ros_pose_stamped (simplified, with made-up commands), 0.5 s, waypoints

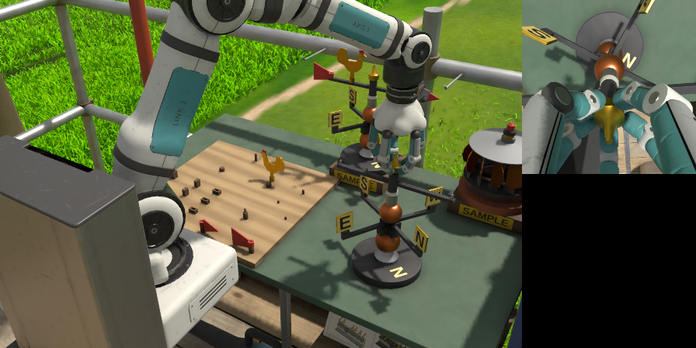R 538 -244 275, 0 0 -100, -87 -49 0, 22, tips 0 -19 147, 19 -6 147, 12 16 147, -11 15 147, -18 -6 148. Base. Camera -421 -590 901, 68 49 -54, 56 -83 -5
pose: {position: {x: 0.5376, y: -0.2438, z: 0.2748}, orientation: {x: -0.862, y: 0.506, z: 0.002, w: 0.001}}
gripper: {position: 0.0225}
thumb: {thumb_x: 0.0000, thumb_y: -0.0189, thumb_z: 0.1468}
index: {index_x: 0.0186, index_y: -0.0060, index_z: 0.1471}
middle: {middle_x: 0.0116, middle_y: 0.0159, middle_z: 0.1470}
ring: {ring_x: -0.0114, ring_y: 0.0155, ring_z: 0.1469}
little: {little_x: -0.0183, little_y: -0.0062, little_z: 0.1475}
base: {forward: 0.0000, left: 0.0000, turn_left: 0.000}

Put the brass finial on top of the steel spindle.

pose: {position: {x: 0.5370, y: -0.2442, z: 0.2743}, orientation: {x: -0.614, y: 0.789, z: -0.001, w: 0.000}}
gripper: {position: 0.0076}
thumb: {thumb_x: -0.0010, thumb_y: -0.0107, thumb_z: 0.1428}
index: {index_x: 0.0095, index_y: -0.0004, index_z: 0.1421}
middle: {middle_x: 0.0052, middle_y: 0.0068, middle_z: 0.1415}
ring: {ring_x: -0.0063, ring_y: 0.0059, ring_z: 0.1419}
little: {little_x: -0.0074, little_y: -0.0021, little_z: 0.1421}
base: {forward: -0.0002, left: 0.0001, turn_left: 0.000}
